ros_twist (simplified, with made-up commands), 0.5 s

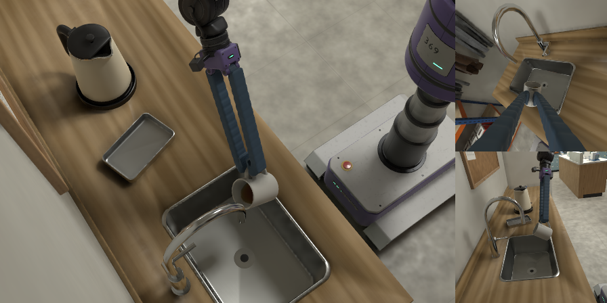R 764 -12 151, 13 61 -78, 30 -78 -55, 13. Camera 1102 457 1383, -23 -38 -90, -82 57 -3

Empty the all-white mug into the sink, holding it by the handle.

twist: {linear: {x: 0.001, y: 0.027, z: -0.003}, angular: {x: -0.01, y: 0.52, z: -0.49}}
gripper: {position: 0.000}
